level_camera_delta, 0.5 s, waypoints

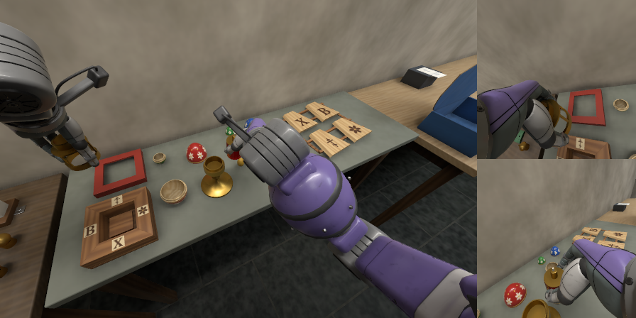R -8 311 327, -53 76 37, 57 0 82, 23, tips 15 20 124, 14 71 125, 7 45 63, -10 43 56. L -322 272 252, 0 100 0, 86 0 -51, 50, tips 15 -15 124, 22 -79 126, 4 -81 125, -13 -73 122. Base. Head -10 49. Camera 1294, 0 75 66, 100 0 0

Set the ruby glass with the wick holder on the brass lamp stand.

R444509489500486500486t501513498i502488497m500500500r500500500 L500500500500500500485t502464490i499522495m501514496r500501500 B500500500
